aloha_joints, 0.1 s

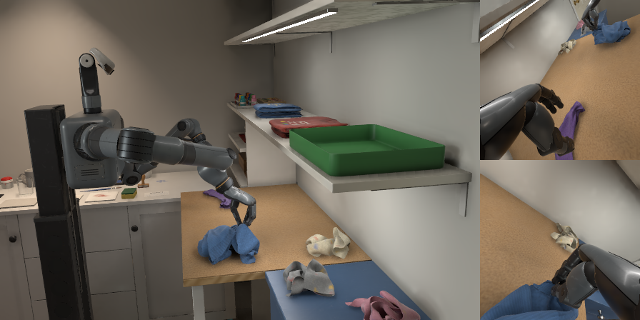R joints 68 80 -79 111 -127 58 -105, 550 -238 928, 0 0 -100, 97 -23 0, 0, tips 17 30 123, 23 46 123, 6 48 124, -13 48 121. L joints 3 31 11 130 54 -97 -17, 475 295 987, 0 1 -100, -78 63 1, 60, tips 17 -9 123, 27 -85 125, 6 -85 124, -16 -85 121. Torso joints 682. Base. Camera 350 -1631 1463, 13 97 -22, 99 -15 -4
[0.056, 0.538, 0.195, 2.272, 0.947, -1.700, -0.291, 0.62, 0.017, -0.009, 0.123, 0.027, -0.085, 0.125, 0.006, -0.085, 0.124, -0.016, -0.085, 0.121, 1.187, 1.397, -1.376, 1.938, -2.224, 1.015, -1.836, 0.00, 0.017, 0.030, 0.123, 0.023, 0.046, 0.123, 0.006, 0.048, 0.124, -0.013, 0.048, 0.121, 0.682, 0.000, 0.000, 0.000]

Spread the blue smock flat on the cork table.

[0.050, 0.535, 0.191, 2.270, 0.942, -1.692, -0.296, 0.63, 0.017, -0.008, 0.123, 0.027, -0.085, 0.125, 0.006, -0.085, 0.125, -0.016, -0.085, 0.121, 1.111, 1.388, -1.295, 1.936, -2.242, 1.034, -1.856, 0.00, 0.021, 0.060, 0.111, 0.022, 0.030, 0.115, 0.006, 0.038, 0.119, -0.012, 0.048, 0.120, 0.685, 0.000, 0.000, 0.000]
